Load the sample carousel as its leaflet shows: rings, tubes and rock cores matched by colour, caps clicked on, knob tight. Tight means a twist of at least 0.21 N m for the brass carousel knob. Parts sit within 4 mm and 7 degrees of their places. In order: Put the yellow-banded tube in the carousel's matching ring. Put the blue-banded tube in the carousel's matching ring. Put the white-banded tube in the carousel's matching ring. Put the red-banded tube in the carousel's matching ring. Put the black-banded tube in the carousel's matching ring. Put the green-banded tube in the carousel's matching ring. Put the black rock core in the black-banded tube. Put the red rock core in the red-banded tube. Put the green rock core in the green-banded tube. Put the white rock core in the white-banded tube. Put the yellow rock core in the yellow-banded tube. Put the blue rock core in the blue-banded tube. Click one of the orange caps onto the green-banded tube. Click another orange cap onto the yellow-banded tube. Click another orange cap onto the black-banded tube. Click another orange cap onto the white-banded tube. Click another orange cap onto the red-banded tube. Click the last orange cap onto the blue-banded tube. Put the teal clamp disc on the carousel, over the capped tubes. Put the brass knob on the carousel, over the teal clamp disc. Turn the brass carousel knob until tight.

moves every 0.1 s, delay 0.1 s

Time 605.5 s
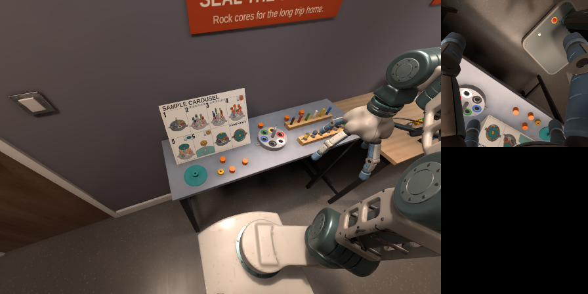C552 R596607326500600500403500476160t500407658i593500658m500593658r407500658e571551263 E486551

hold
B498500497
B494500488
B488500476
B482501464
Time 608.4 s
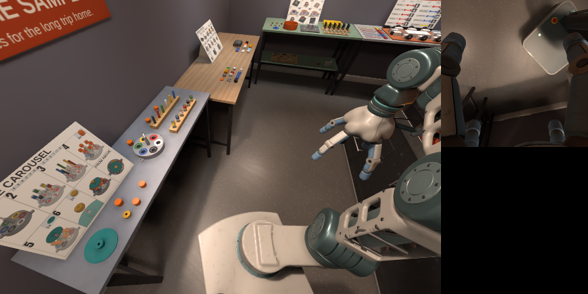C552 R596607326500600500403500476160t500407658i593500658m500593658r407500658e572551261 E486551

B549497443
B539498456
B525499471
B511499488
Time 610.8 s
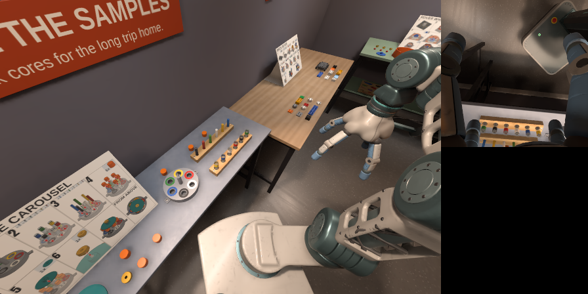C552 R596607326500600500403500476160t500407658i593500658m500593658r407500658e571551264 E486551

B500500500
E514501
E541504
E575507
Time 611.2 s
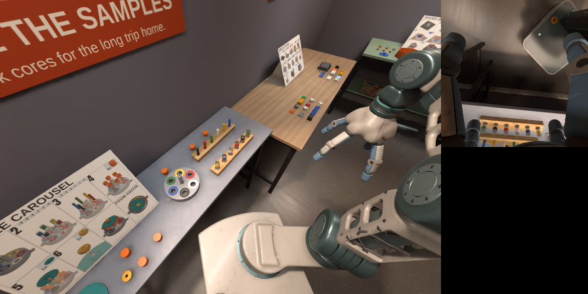C552 R598607323500600500402500479160t500407658i593500658m500593658r407500658e572551261 E488551

E604509
E621511
E621511
E603509
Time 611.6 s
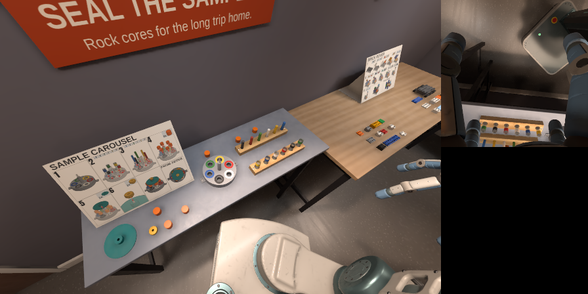C555 R630606272500600500403500522160t500407658i593500658m500593658r407500658e580550227 E513554

E571506
hold
hold
hold
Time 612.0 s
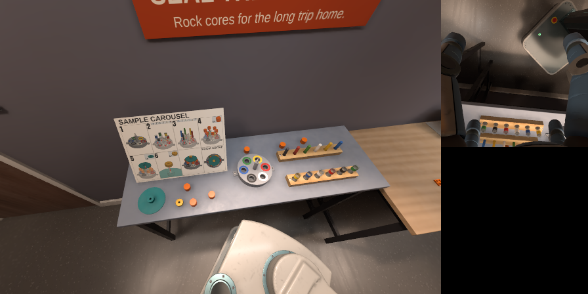C556 R637605231500600500414500551160t500407658i593500658m500593658r407500658e576549203 E530555

hold
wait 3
R500500501
R501500506
R501499515500501500500
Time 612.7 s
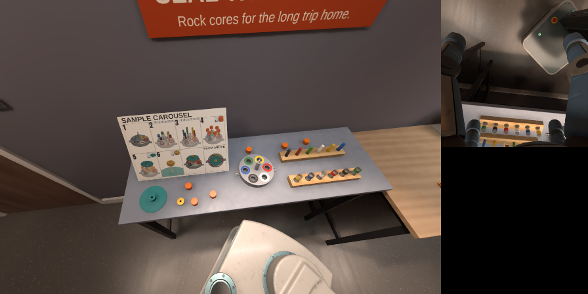C556 R637605230500600500414500551160t500407658i593500658m500593658r407500658e576549202 E531555

R501499526
R500499536500501500500e508500513
R498499544500502500500e509500517
R495499552e510501520
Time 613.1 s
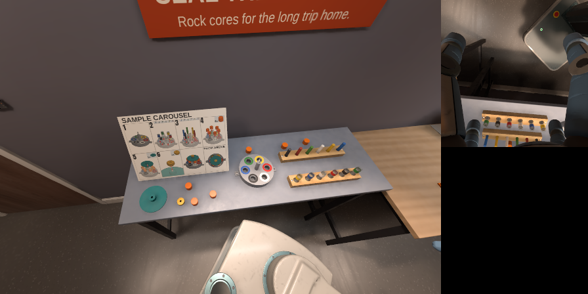C556 R637605242500600500415500553160t500407658i593500658m500593658r407500658e579549206 E531555

R490499557500502499500e511501522
R484499560500503499500e510501523
R479499561500503500500e508501524
R473499560500502500500e506500525
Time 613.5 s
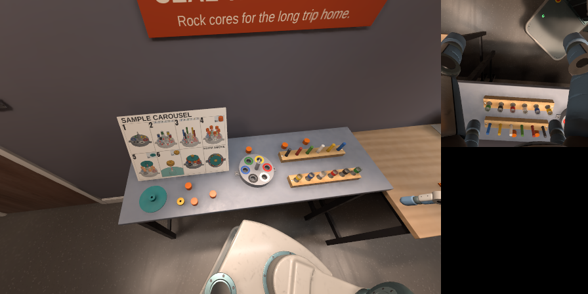C556 R632604266501600499418501557160t500407658i593500658m500593658r407500658e583549215 E531555

R468499557501502500500e504500525
R466499551501502500500e502501524
R465500545501502500500e501501522
R465501539500502500500e501501520
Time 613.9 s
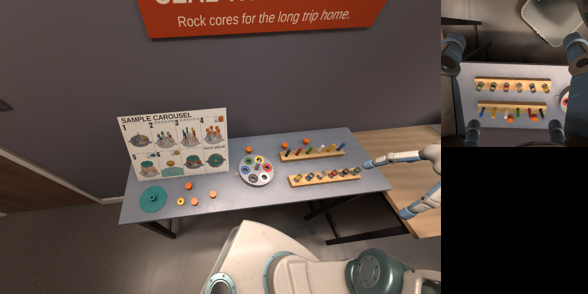C556 R619604289500600500419501559160t500407658i593500658m500593658r407500658e585550225 E531555

R468501531e500501517
R473501524501501500500e499501513
R479501517e499500509
R486501511e500500505
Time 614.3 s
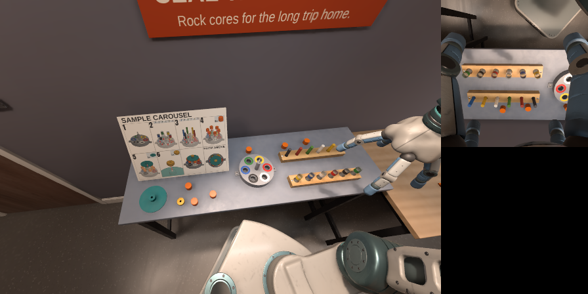C556 R606603301501600500421501561160t500407658i593500658m500593658r407500658e585550233 E531555

R494502505500500501500e500500503
hold
hold
hold
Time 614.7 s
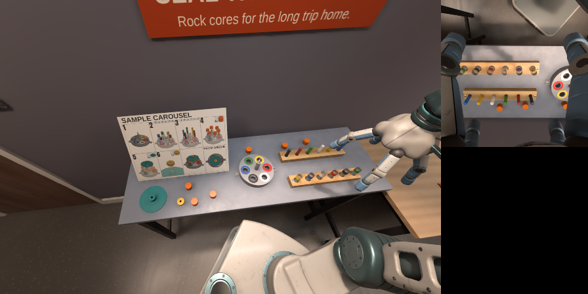C556 R604604304500600500421500561160t500407658i593500658m500593658r407500658e585550235 E531555

R497503502t500507500i493500500m500493500r507500500
R493508505t500512500i488500500m500488500r512500500
R490512507t500511500
R489514509t500511499i489500499m500489499r511500499
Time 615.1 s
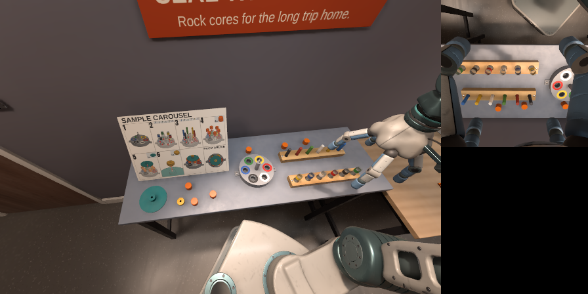C556 R602606305500600500421500561150t500416658i585500658m500585658r415500658e585550235 E531555

R486517510t500511500i489500500m500489500r511500500
R484519512t500511500i489500500m500489500r511500500
R484521512t500512500i488500500m500488500r512500500
R484523512t500512500i489500500m500489500r511500500
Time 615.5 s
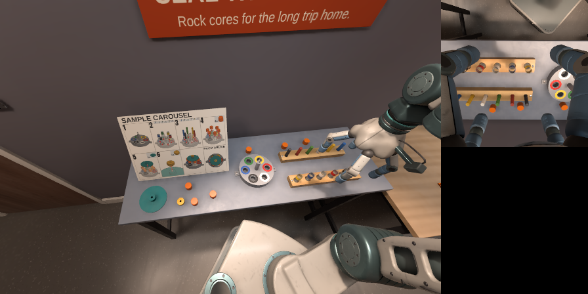C556 R596614309500600500421500561125t500429658i573500658m500573658r427500658e585550238 E531555

R484524512t500511500i489500500m500489500r511500500
R484524512t500512500i489500500m500489500r511500500
R485525511t500512500i489500500m500489500r511500500
R487526510t500512500i488500500m500488500r512500500
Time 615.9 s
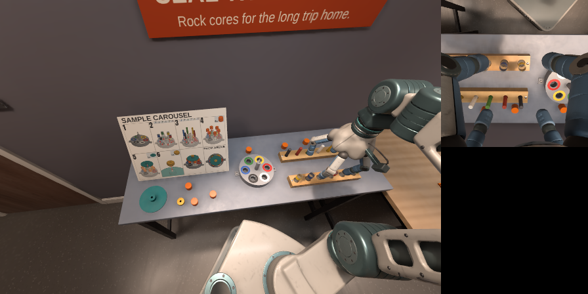C556 R589624315500600499421500561097t500444658i560500658m500560658r440500658e585550243 E531555

R488526509t500512500i488500500m500488500r512500500
R488525509t500512500i488500500m500488500r512500500
R490524507t500512500i488500500m500488500r512500500
R492523506t500513500i487500500m500487500r513500500
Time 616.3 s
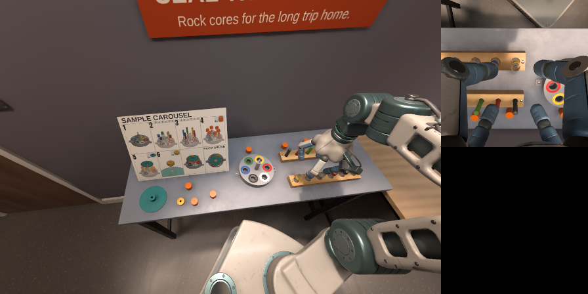C556 R584635319500600499421500561068t500459658i546500658m500546658r454500658e584549249 E531555

R495520504t500513500i487500500m500487500r513500500
R496517503t500506500i487500500m500487500r513500500
R498514502t500506500i489500500m500489500r511500500
R499512501t500504498i495500498m500495498r505500498
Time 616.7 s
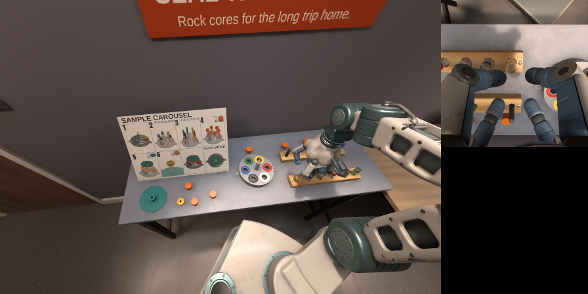C556 R582644320500600500421500561041t500471658i531500658m500531658r469500658e584549254 E531555

R499507500t500503500i496500500m500496500r504500500
Rt500503499i494500498m500494498r506500498
Rt500500501i498500501m500498501r502500501
Rt500503499i495500498m500495498r505500498
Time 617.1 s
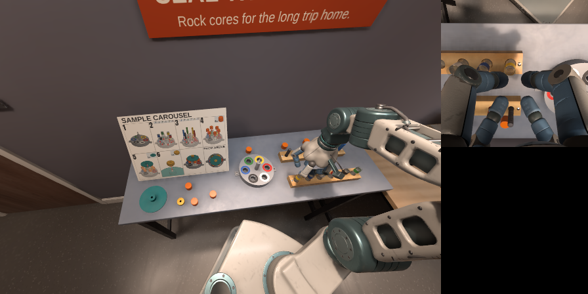C556 R581646320500600500421500561030t500476657i525500657m500525657r475500657e584549256 E531555

R501501500t500499501i501500501m500501501r499500501
R502507499t500499500
R504515499500501500500
R505523499
R505528499i501500500m500501500r499500500
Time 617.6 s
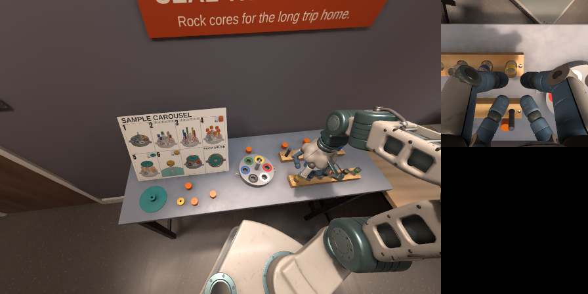C556 R582649320500600500421500562030t500475657i524500657m500524657r476500657e584549257 E531555

R503526498
R501520499
R500514500
R500510500
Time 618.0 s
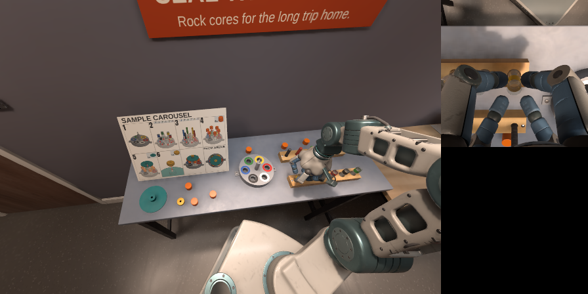C556 R583660320500600500422500562032t500475657i525500658m500525658r475500658e584550263 E531555

R501505500
hold
R500500500
hold
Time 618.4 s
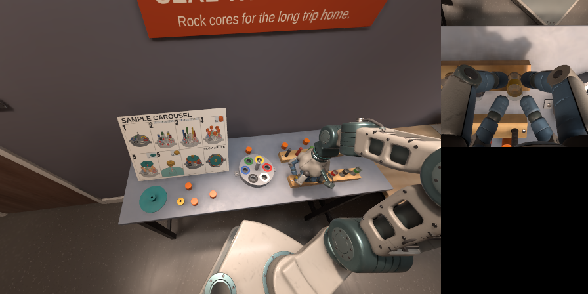C556 R584663320500600500422500562032t500475657i525500658m500525658r475500658e584550265 E531555

Rt500504500i495500500m500495500r505500500
hold
Rt500504500i495500500m500495500r505500500
Rt500505500i495500500m500495500r505500500
Ri495500500m500495500r505500500
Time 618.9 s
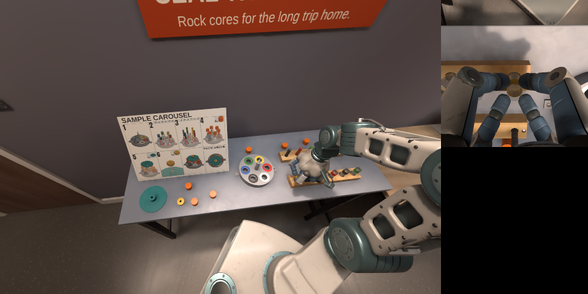C556 R584663320500600500422500562024t500479657i521500658m500521658r479500658e584550265 E531555

Rt500505500i495500500m500495500r505500500
Rt500501499i497500498m500497498r503500498
Rt500505497i491500495m500491495r509500495
Rt500508495i486500492m500485492r514500492
Rt500509495i485500492m500485492r515500492
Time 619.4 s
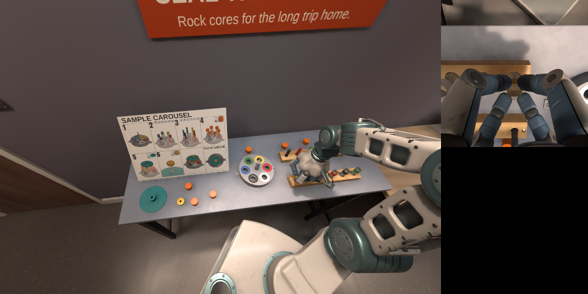C556 R584663320500600500422500562018t500481657i518500658m500518658r482500658e584550265 E531555

R500498500
R500490500t500508496
R499480500500501499500
R495472503500503499500
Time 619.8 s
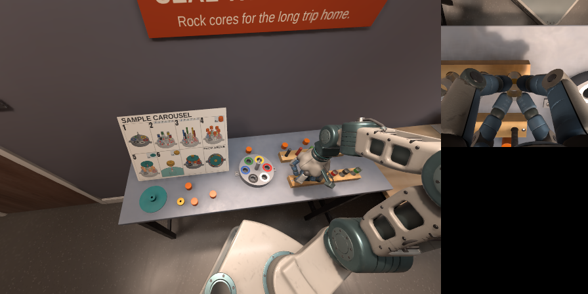C556 R584661320500600500422500562016t500482656i518500657m500518657r482500657e584550264 E531555

R488469508500505500500
R476474517500509500500
R466482523500513500500
R459491528500515500500
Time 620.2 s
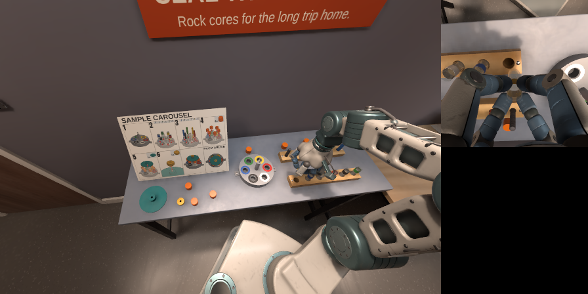C556 R578649323501600501427500568016t500482656i518500657m500517657r482500657e582549260 E531555

R457498529500517501500
R457504529500517501500
R457507529500516500500
R462510526500515500500
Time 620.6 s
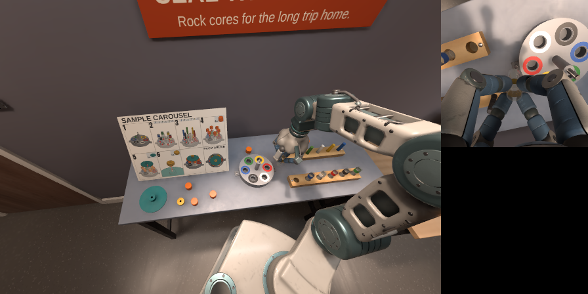C556 R561648335500600500445500584016t500482656i518500657m500517657r482500657e575550272 E531555

R468513521501513500500
R478513514501509501500
R486512509501505501500
R494507504
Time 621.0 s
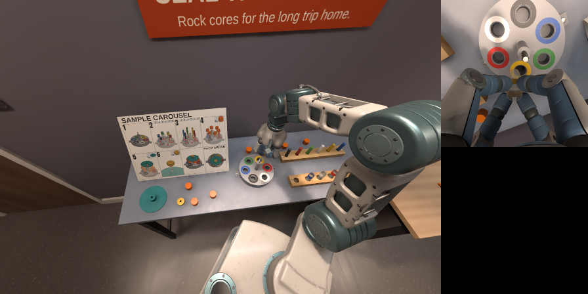C556 R547653344501600500462500592016t500482656i518500657m500517657r482500657e566552285 E531555

hold
hold
R501500500
hold
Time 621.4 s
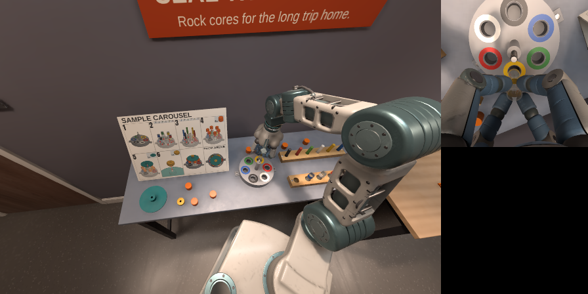C556 R545654346500600500463500593016t500482656i518500657m500517657r482500657e565553287 E531555

R500501500
R500502500
R500507501
R500512501
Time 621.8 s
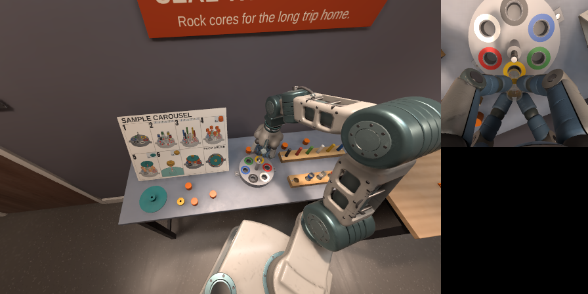C556 R545655346500600500463500593016t500482656i518500657m500517657r482500657e565553287 E531555

R500514500
R500513499e501505506
R500511500
R501508500
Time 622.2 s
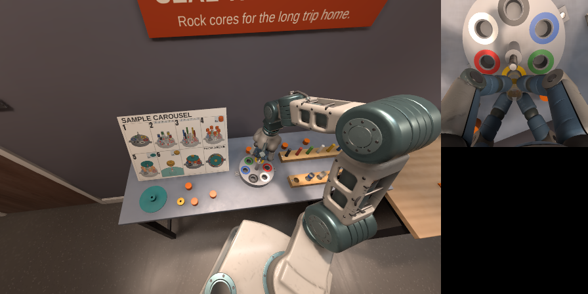C556 R545661346500600500463500593016t500482656i518500657m500517657r482500657e565554290 E531555

R500505500
hold
hold
hold
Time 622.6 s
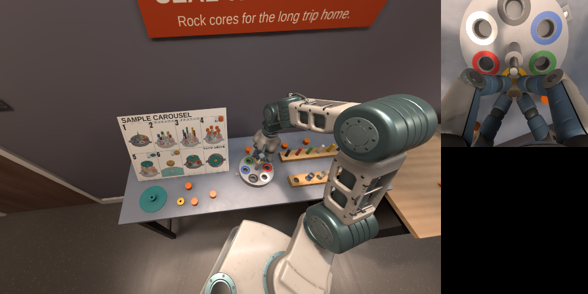C556 R546663346500600500463500593016t500482656i518500657m500517657r482500657e565555291 E531555

R500500500t500506498i489500495m500489495r511500495
R500501500t500502499i496500498m500496498r504500498
Rt500499500i501500500m500501500r499500500
R500499500t500497500i503500500m500503500r497500500
R500491500t500495500i505500500m500505500r495500500
R502480499t500494500i507500500m500507500r494500500
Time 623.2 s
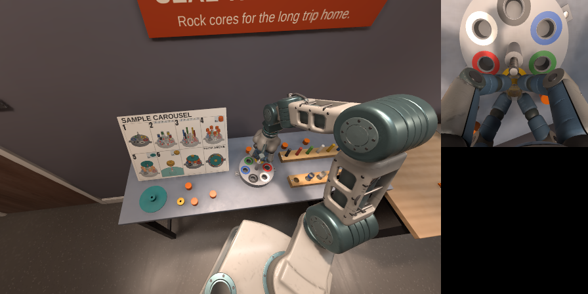C556 R545663346500600500463500593020t500480657i519500657m500519657r480500657e565555291 E531555

R510470495500498500500i505500500m500505500
R519465491500495500500t500498501
R530469486499491500500
R539477481499488500500
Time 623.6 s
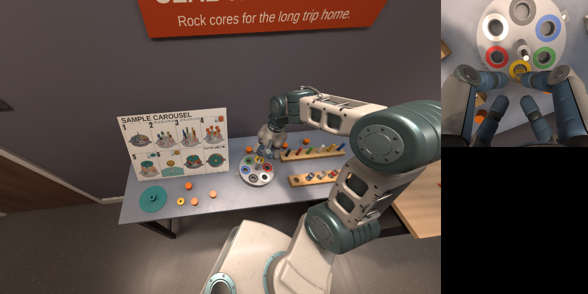C556 R549651344500600501460499592031t500475657i525500657m500525657r475500657e569552283 E531555

R544486479499487500500
R546493478500487499500
R546500478500486499500
R547505478499486500500
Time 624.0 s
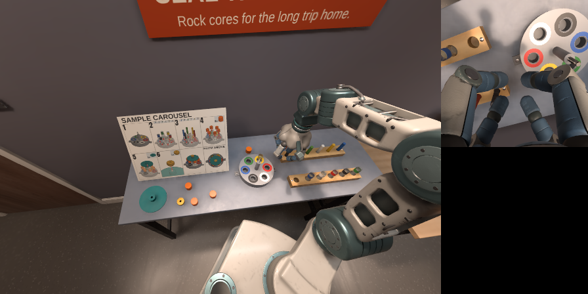C556 R567644335500600501444499583031t500475658i525500657m500525657r475500657e577550270 E531555

R546510479499487500500
R544515479500488499500
R539521481500489499500
R534526484500490499500
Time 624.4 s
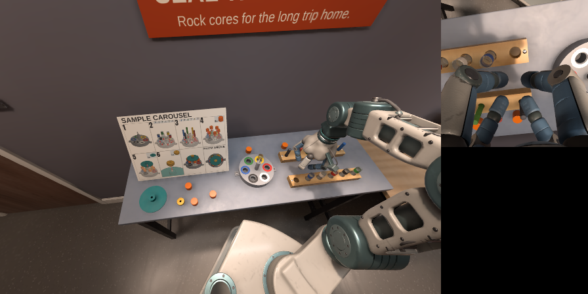C556 R586648326500600500429500570031t500475658i525500657m500525657r475500657e584550262 E531555

R523527490500493500500
R512524494
R504519498500499499500
R500513500
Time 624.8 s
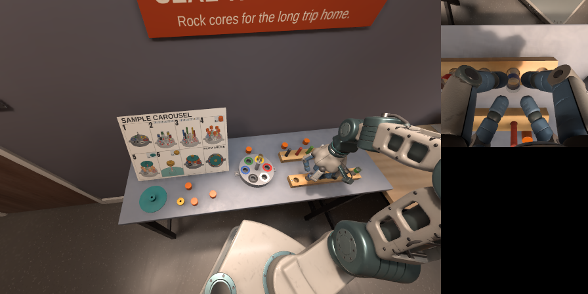C556 R597659321499600500422499562031t500475658i525500657m500525657r475500657e588551264 E531555

R499506500
hold
R500500500
hold
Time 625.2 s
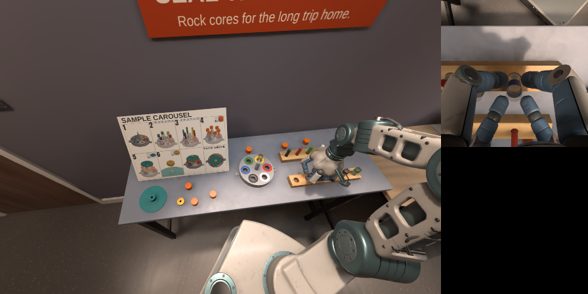C556 R597663321500600500421500562031t500475658i525500657m500525657r475500657e588551267 E531555

hold
hold
Rt500505500i495500500m500495500r505500500
hold
Rt500506500m500495500r505500500
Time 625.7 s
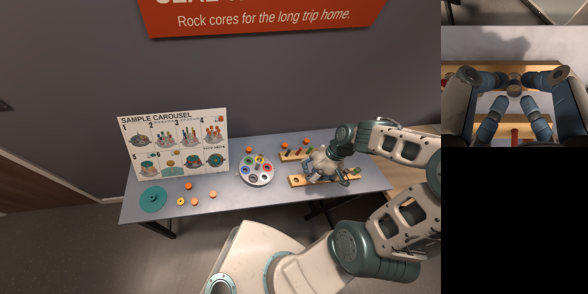C556 R597663321500600500422500562027t500477658i524500657m500524657r476500658e588551267 E531555

Rt500506500i495500500m500495500r505500500
Rt500506500i495500500m500495500r505500500
Rt500501500m500498500r505500500
Rt500502499i499500500m500498499r502500499
Rt500506497i494500497m500492496r507500496
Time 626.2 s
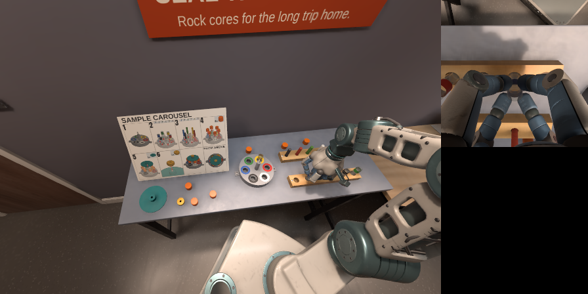C556 R597663321500600500422500562019t500482659i519500658m500520658r481500659e588551267 E531555

Rt500510495i488500493m500486493r513500493
Rt500512494i485500492m500483492r516500492
R500495500m500484492
R500485500
R497473498
